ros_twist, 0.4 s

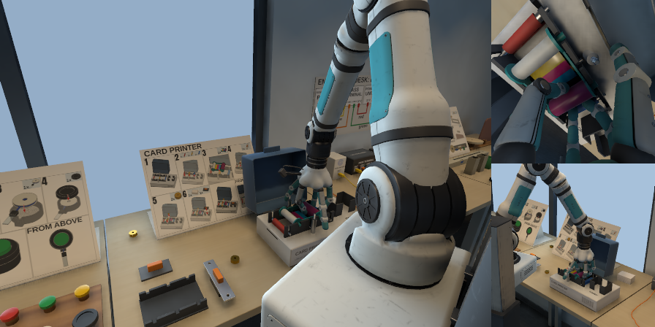R 358 -263 107, 1 1 -100, -31 -95 -1, 32, tips 0 -24 147, 89 -29 145, 14 19 146, -14 19 146, -100 -33 140. Base. Camera -18 434 567, 64 -67 -37, -72 -69 1

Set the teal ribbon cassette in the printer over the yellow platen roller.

twist: {linear: {x: 0.000, y: 0.000, z: 0.000}, angular: {x: 0.00, y: 0.00, z: 0.00}}
gripper: {position: 0.042}
thumb: {thumb_x: 0.000, thumb_y: -0.018, thumb_z: -0.001}
index: {index_x: 0.000, index_y: 0.000, index_z: 0.000}
middle: {middle_x: 0.008, middle_y: 0.014, middle_z: 0.001}
ring: {ring_x: -0.010, ring_y: 0.014, ring_z: 0.000}
little: {little_x: 0.000, little_y: 0.000, little_z: 0.000}
cmd_vel: {linear: {x: 0.000, y: 0.000}, angular: {z: 0.000}}
